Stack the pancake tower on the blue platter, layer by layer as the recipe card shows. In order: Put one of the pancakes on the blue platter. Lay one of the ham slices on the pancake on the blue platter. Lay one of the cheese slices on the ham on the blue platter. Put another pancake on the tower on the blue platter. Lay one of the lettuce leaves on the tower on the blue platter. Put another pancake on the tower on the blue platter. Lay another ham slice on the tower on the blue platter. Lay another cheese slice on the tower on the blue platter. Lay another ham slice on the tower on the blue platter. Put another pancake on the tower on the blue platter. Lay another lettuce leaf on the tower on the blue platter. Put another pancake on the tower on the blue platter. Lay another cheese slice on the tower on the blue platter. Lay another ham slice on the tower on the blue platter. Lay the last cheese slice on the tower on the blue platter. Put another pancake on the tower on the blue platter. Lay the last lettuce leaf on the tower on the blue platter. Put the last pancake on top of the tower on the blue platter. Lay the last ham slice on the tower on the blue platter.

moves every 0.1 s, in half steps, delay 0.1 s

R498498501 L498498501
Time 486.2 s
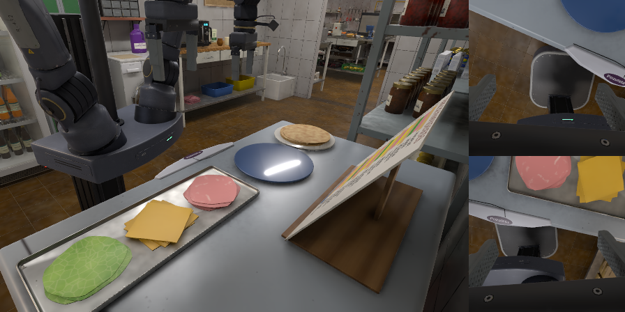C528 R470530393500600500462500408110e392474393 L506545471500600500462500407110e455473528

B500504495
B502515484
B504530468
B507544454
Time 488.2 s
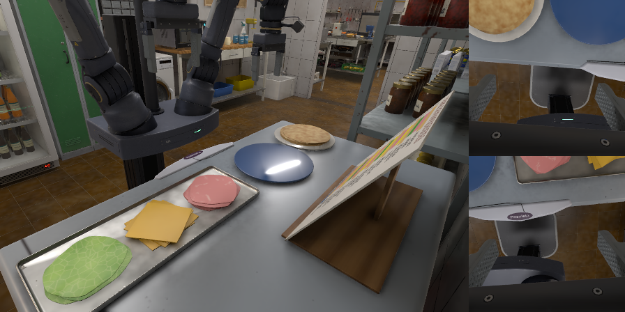C528 R467531408500600500434500424110e393474433 L527547469500600500435500424110e496473540

R524554486500498500460 L542542497500494500460
R528564485 L551550496500494500500
R532574483500498500460 L557558497499494498500
R535580480499498498460 L563564495499494498460
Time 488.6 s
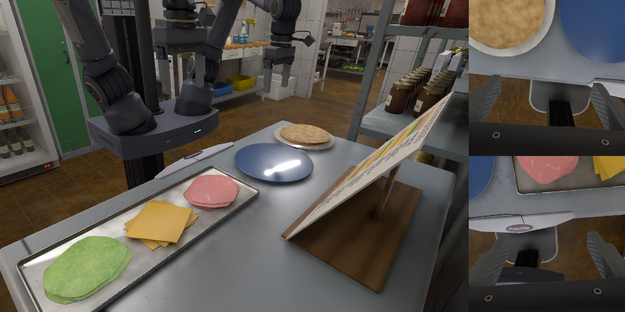C528 R473545404500600500435500424073e400475429 L537557468500600500438500422084e501476534

R537584479499496498460 L564566494500494500460
R537584479500498500462 L561566493500494500460
R534584479500498500500 L560568495499496498468
R536584477499498498500 L555568495499496498500
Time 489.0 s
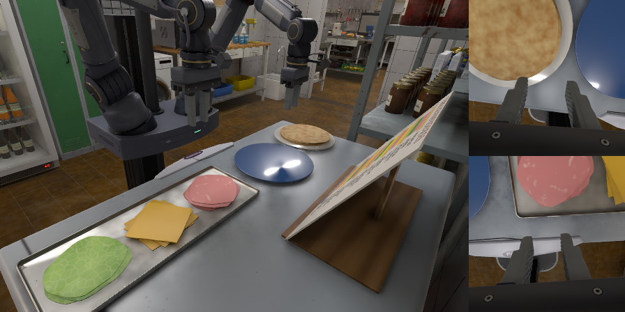C528 R480562400499600500437500423022e408478423 L550571467499600500441500419034e508480527

R535582480499498498500 L544560496499494498500
R533578481499498498500 L533552499499494498500
R529570482499498498500 L524542500499494498500
R524558486500496500500 L517530500500494500500
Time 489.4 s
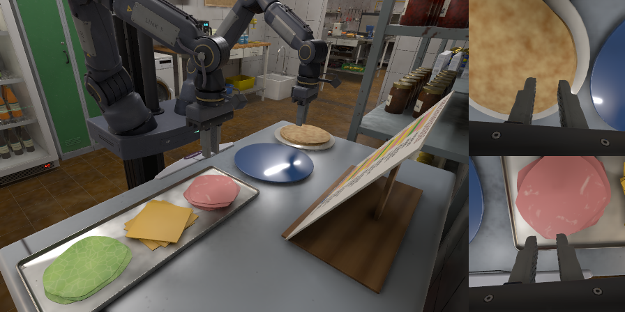C528 R489581394500600500438500421020e422487414 L560585466500600500445500417023e516487519

R518544490 L507514500
R513532494499498498500
R505516497
L498498501
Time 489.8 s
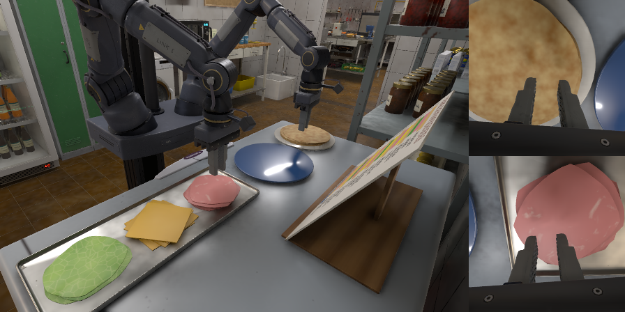C528 R492589393500600500440500420020e426490412 L561587465500600500446500416023e518488518

hold
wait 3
L497498502
R497496502
L497498502
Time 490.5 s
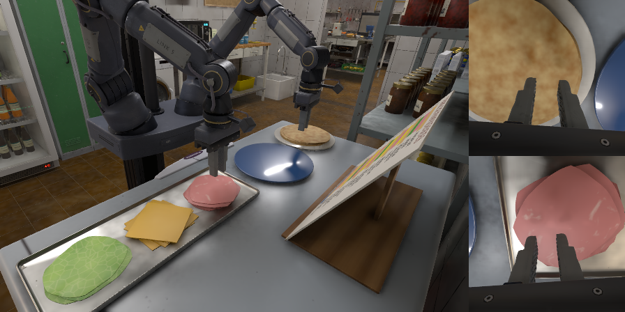C528 R492589393500600500440500420020e426491412 L561587466500600500446500416023e518488518

hold
hold
hold
R507512507500502500500 L498510501
R516524508500504500500 L498524501
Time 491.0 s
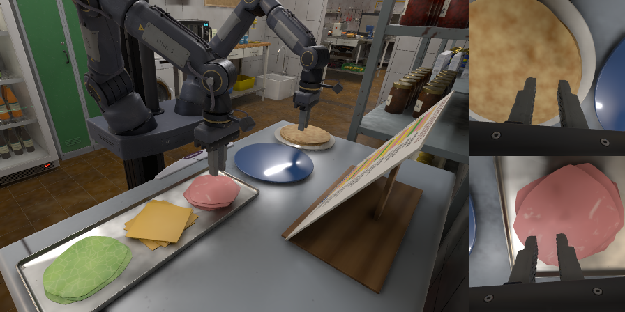C528 R492589393500600500439500420020e427491412 L561587466500600500446500416023e518489518

R517532507500506500500 L500530500
R512532506500506500500 L500528500
R506526505500504500500 L498522501
R500518503 L498514501
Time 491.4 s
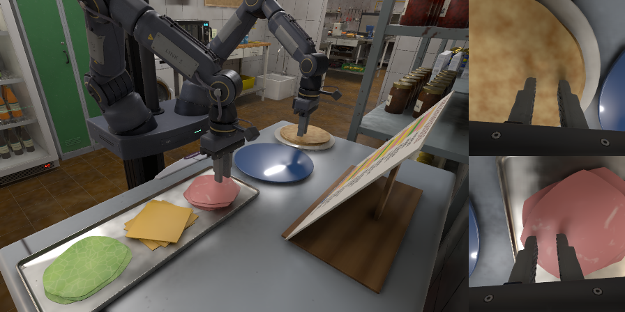C528 R495595394500600500437500423020e431494411 L561593465500600500446500416023e519490516

hold
hold
R498506501
hold
R498506501500500500497 L498502501500500500497
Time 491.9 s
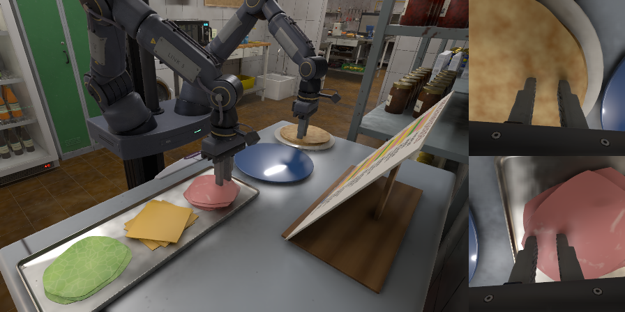C528 R495597394500600500436500423020e432494411 L561594465500600500446500416023e520491515

R498506501500500500496
R498506501500500500508
L498502501500500500496
L498502501500500500508
R497506502502500499497 L498502501500500500497
hold
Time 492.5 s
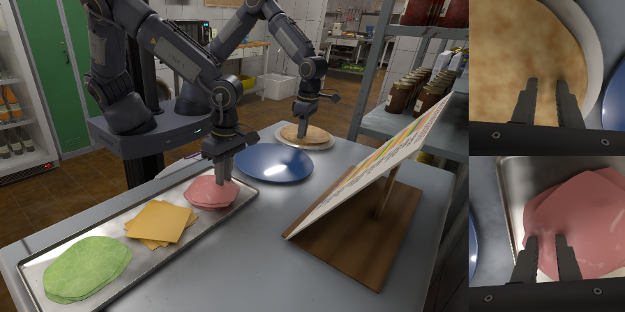C528 R495597394500600500436500423018e432495411 L561594465500600500446500416020e520491515

hold
R498506501500500500496
R498506501500500500508
L498502501500500500497
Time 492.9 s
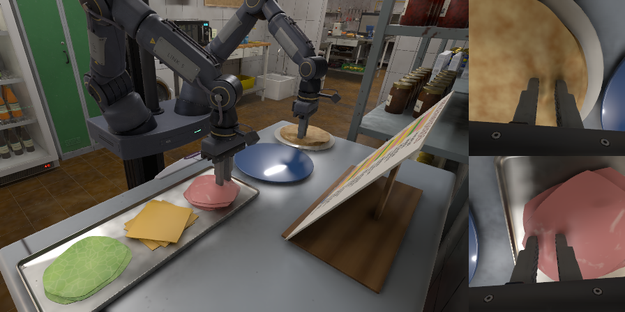C528 R495597394500600500436500423018e432494411 L561594465500600500446500416017e520491515

hold
R497506502500500500497 L497502502500500500497
hold
L497502500500500500497
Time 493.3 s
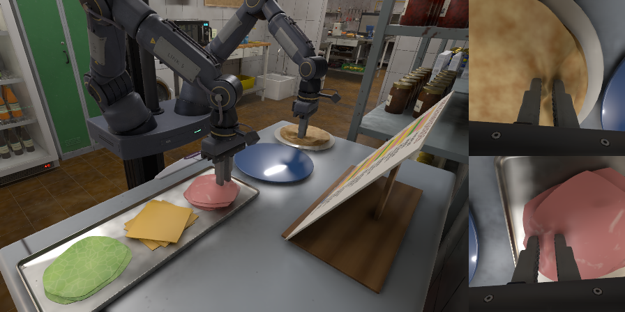C528 R495597394500600499436500423016e432494411 L561594466500600500446500416012e520491516

hold
L498502501500500500497
R497506502503500500497
hold
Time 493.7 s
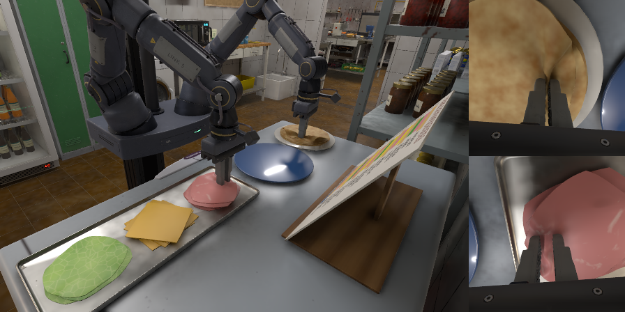C528 R495597394500600499436500423010e432494411 L561594465500600500446500416003e520491516

R497506502500500500497
hold
R497506502501498502497
hold
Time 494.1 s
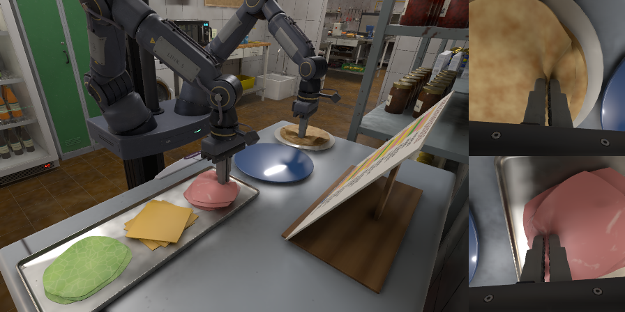C528 R495597394501600500436500423003e432494411 L561594465500600500446500416003e520491516

R497506502500500500500
hold
hold
R497506502501500502508
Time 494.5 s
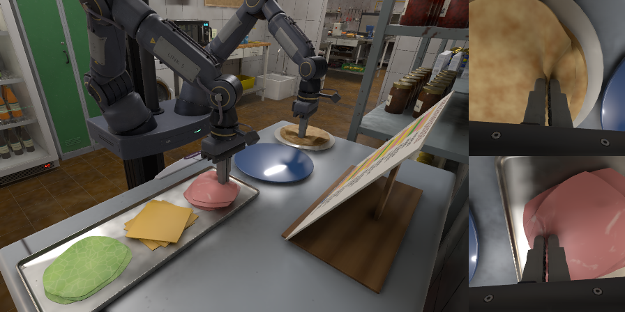C528 R495597394501600499436500423003e432494411 L561594465500600500446500416003e520491516

R497502502 L498498501
R494486499 L497478502
R492466496 L497454502
R488444494500502500500 L497430500500502500500
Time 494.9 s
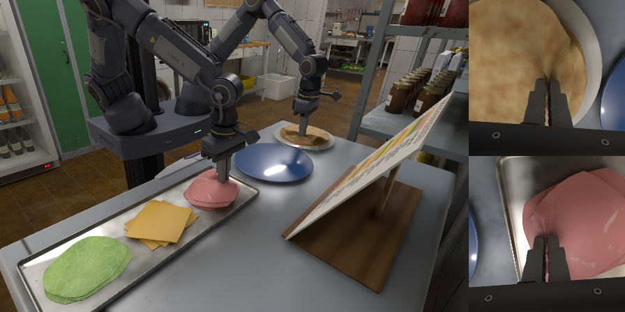C528 R495595394500600500436500423003e432494411 L561591466500600500446500416003e519490516

R487432492500504500500e469480505 L497416500
R486426490500506500500 L497402500500502500500
R485430489500508500500 L491400491
R490438492500508500500 L473420468500504500500
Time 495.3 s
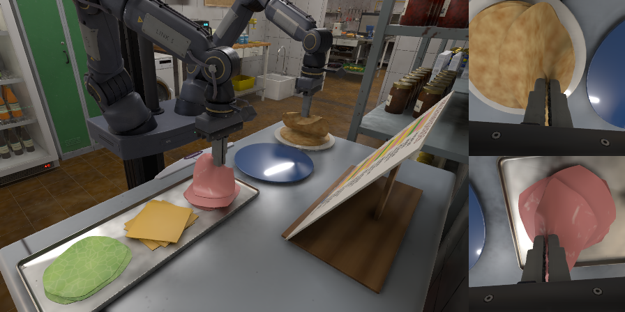C528 R492580392500600500433500426003e425489413 L561572465500600500445500417003e514485521

R491448494500508500500 L454450445
R493460493500508500500 L439488428500504500500
R495472496500508500500 L435522421
R497484500 L439542423500502500500
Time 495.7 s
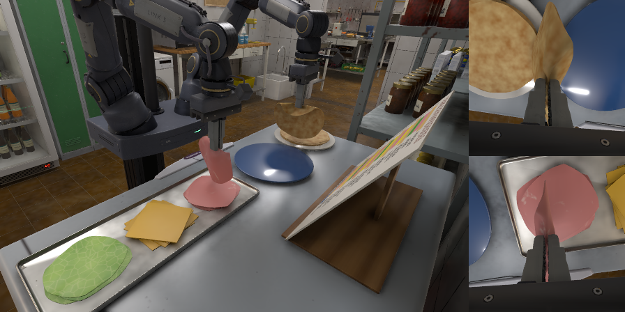C528 R491570390500600500428500430003e421486416 L549566450500600500443500418003e510484515

R498494501500502500500 L440550422500504500500
L442552424500504500500
L442554424500504500500
L442554424
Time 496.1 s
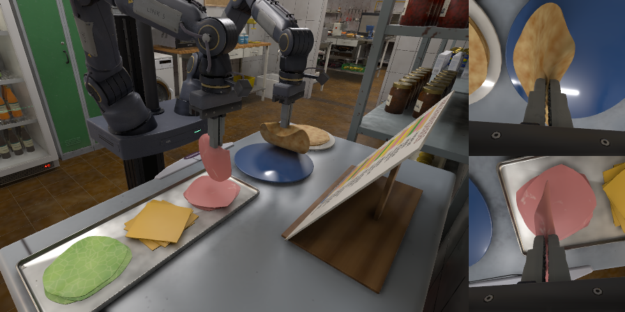C528 R491569390500600500428500431003e421485416 L537576435500600500441500419003e508488504

L445550429
L451552437
L464550452
L480550475
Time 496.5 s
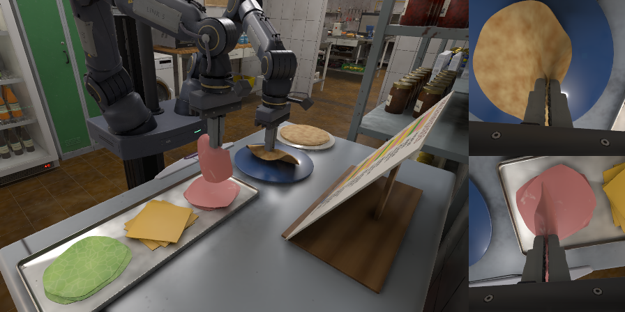C528 R491569390500600500428500431003e421485416 L526588420500600501440501420003e505496490

L495544496
L503536508
L504524509
L502510506
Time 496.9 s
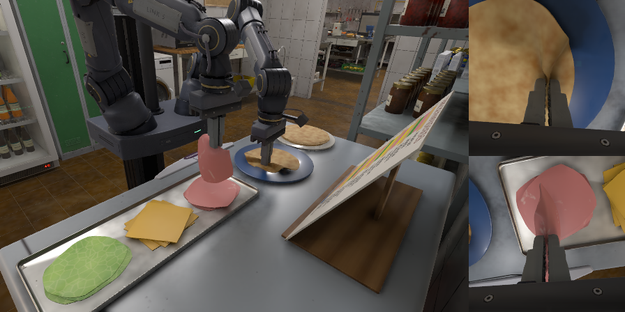C528 R491569390500600500428500431003e421485416 L525597418500600500440500420003e506500485

L501506504
hold
hold
hold
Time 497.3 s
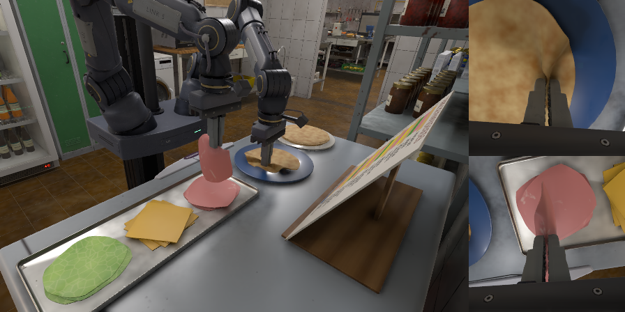C528 R491569390500600500428500431003e421485416 L525597418500600500440500420003e506500485

hold
hold
hold
L501506504500500500520
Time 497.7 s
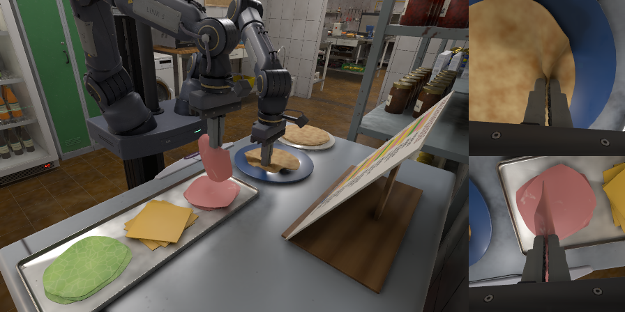C528 R491569390500600500428500431003e421486416 L525597418500600500440500420003e506500485

hold
hold
hold
hold
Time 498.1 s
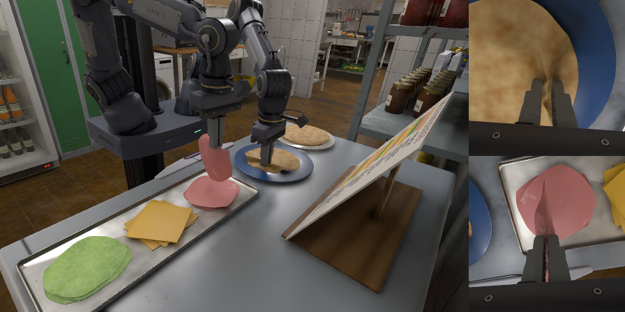C528 R491569390500600500428500431003e421486416 L525597418500600499440500420017e506500485

hold
L500496507
L500480507
R508498511 L508462514
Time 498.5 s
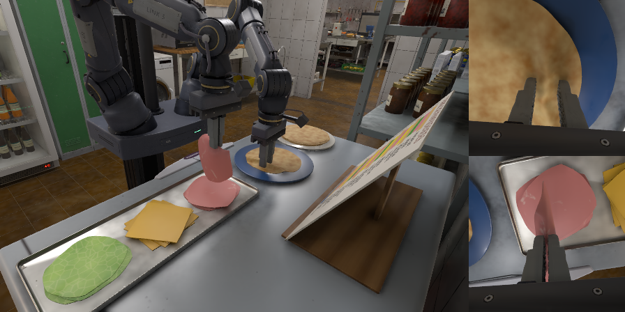C528 R491569390500600500428500431003e421486416 L525596419500600500440500420023e506500485

R524498524 L518452529
R542498539 L534460552
R554498550 L549478573500498500500
R564500560 L555490581
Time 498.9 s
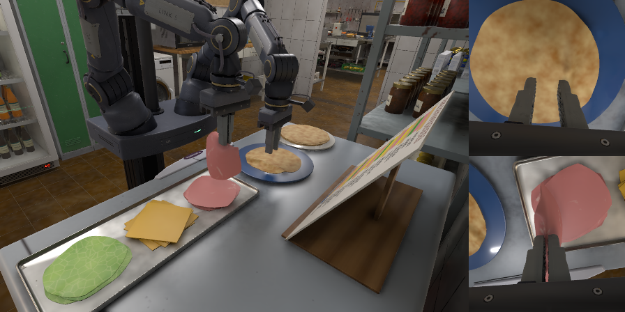C528 R499569397500600500428500431003e427487417 L532588429500600500441500419023e508493495

R573504566 L556494583
R576514569 L556496583
R575524572 L557496587500498500500
R570534568 L554496584
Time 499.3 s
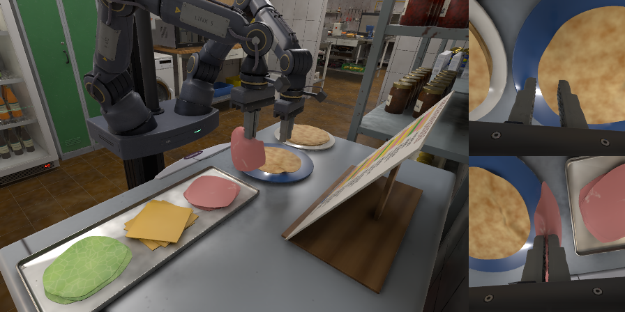C528 R516572411499600500428499431003e441491421 L545587447500600499441500419023e513489507

R569542567 L556496583
R565548564 L551498576502498499500
R565550564 L544502567
R560550561 L534508555
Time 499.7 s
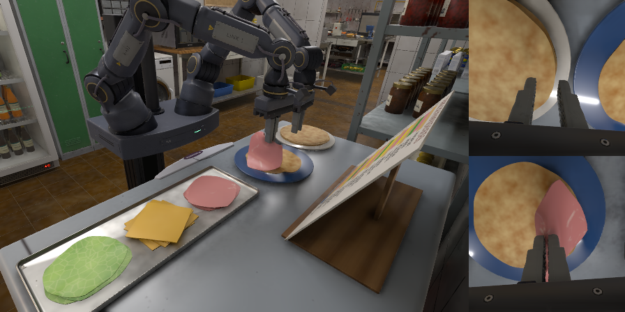C528 R531583426499600500428499431003e456500428 L557587463500600500442500418023e516487517

R551544552 L526510540500498500500
R535542536e538542512 L514508524
R515544518 L504502509
R501538502
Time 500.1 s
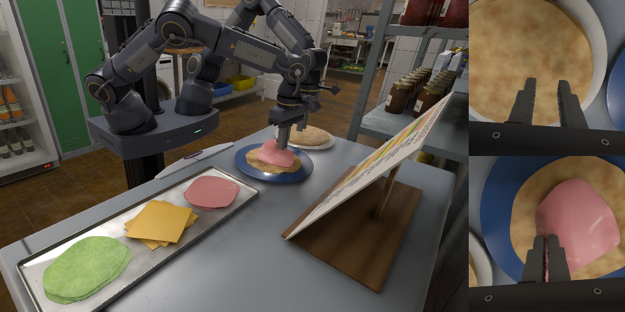C528 R539591434499600500428500431003e464507432 L561589469500600500443500418023e517488520

R493528497
R493516497
R496506498
hold
